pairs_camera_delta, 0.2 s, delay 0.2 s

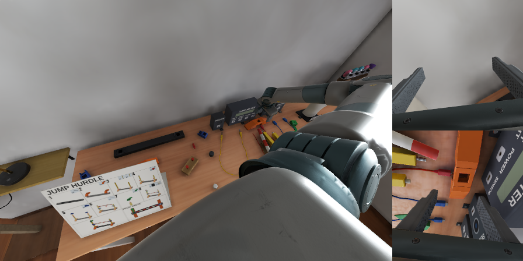R 477 -102 918, 34 32 89, -40 -80 44, 75. L -633 116 119, -2 -71 70, 99 10 13, 128. Base. Head -34 53. Camera 783, 0 -60 -80

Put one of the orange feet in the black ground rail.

R: position x=-28 y=+14 z=+6 rotation rx=-1.8 ry=-1.6 rz=+0.3 | L: position x=+0 y=+0 z=+0 | base forward=+0 left=+0 turn_left=+0.0 | head pan=+0.1 tilt=+0.0
